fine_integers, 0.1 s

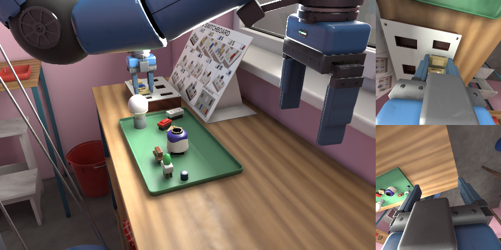R 569 -295 279, 0 0 -100, 0 -100 0, 94. L 361 421 63, 0 0 -100, -98 -20 0, 44. Base. Camera 356 -625 457, 14 87 -46, 99 -17 -2
56893,-29546,27930,-31409,2,-7,9400,36132,42137,6338,-24336,19859,-2,4371,0,0,0

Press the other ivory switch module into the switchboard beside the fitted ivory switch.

56977,-29481,27896,-31416,2,4,9400,36146,42135,5414,-24347,19867,-11,3373,12,-8,-3
